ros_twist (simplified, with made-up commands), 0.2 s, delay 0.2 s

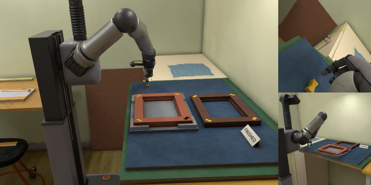R 366 88 48, 0 0 -100, 4 100 0, 27, tips 13 12 105, 13 67 106, 5 37 62, -8 34 55. Base. Camera 338 -1190 493, -1 93 -37, 100 0 -4

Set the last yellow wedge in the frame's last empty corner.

twist: {linear: {x: 0.006, y: 0.004, z: -0.046}, angular: {x: 0.00, y: 0.00, z: 0.00}}
gripper: {position: 0.017}
thumb: {thumb_x: 0.000, thumb_y: 0.009, thumb_z: 0.000}
index: {index_x: 0.000, index_y: -0.018, index_z: 0.000}
middle: {middle_x: 0.000, middle_y: 0.000, middle_z: 0.000}
ring: {ring_x: 0.000, ring_y: 0.000, ring_z: 0.000}
cmd_vel: {linear: {x: 0.000, y: 0.000}, angular: {z: 0.00}}
